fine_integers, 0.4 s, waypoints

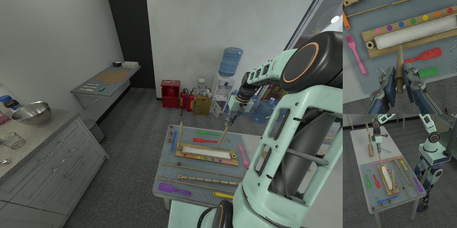R 531 -117 1089, 0 1 -100, 0 100 1, 14. Base. Camera 2 150 1599, 73 13 -67, 17 -98 0
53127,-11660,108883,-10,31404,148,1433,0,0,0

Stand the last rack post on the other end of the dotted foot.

50298,-21546,108679,-5,31422,79,0,25,16,0
